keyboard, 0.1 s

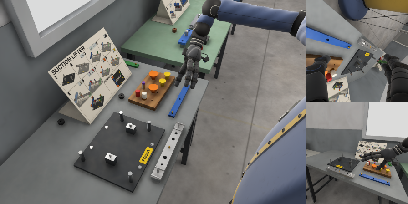R 142 704 833, -32 69 -65, 21 -62 -76, 152, tips 0 -89 177, 15 87 179, -15 87 179. Base. Camera 856, 0 71 71, 100 0 0

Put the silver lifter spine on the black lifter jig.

> a1 r1 s4 q1 x18 thumb 0 2 0 index 0 -2 0 middle 0 -2 0
